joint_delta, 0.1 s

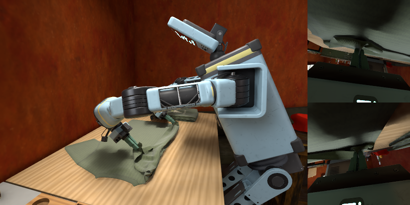R joints 105 38 -103 88 124 -105 51, 360 -220 42, -83 0 -56, 0 -100 -1, 4. L joints 111 30 -108 71 124 -108 40, 442 227 54, -76 1 -65, -1 -100 0, 4. Torso joints 405. Base. Camera 145 919 427, 29 -93 -21, -95 -30 1

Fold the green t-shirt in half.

R508499506497503492501499 L517513507524504494517499
